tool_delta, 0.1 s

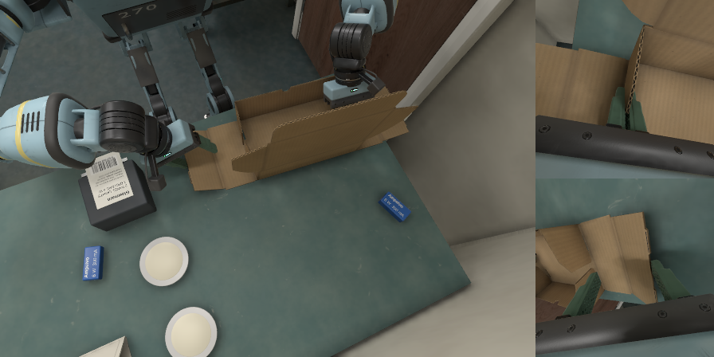R -128 672 286, 43 89 15, -84 46 -28, 74. L 237 714 394, 17 84 -51, -95 0 -31, 3. Base. Camera 738, 4 94 33, 100 -5 0

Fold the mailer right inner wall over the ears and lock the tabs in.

R500469496518500500498 L493501513500504500501 B500500500
